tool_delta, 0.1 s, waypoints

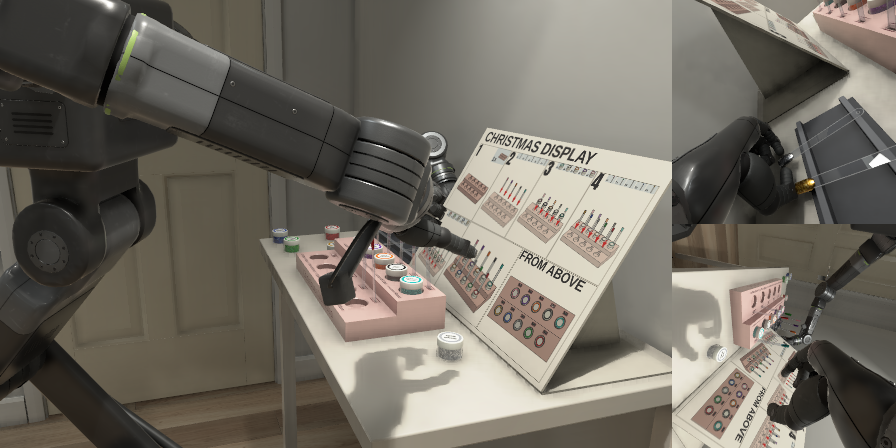R 127 190 612, 77 50 40, -47 0 88, 25, tips 15 19 125, 15 75 126, 6 43 74, -10 40 66, -21 39 59. L 243 362 1125, 3 100 -6, -41 7 91, 9, tips 17 -30 106, 18 -64 108, 6 -44 74, -10 -40 66, -22 -39 59. Base. Camera 367, 0 26 96, 100 0 0

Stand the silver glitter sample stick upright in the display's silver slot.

R500499500500501500501t499500500i500500500m500500500r500500500l500500500 L502499500499500500493t500495499i501505499m500500499r500500500l500500501 B500500500
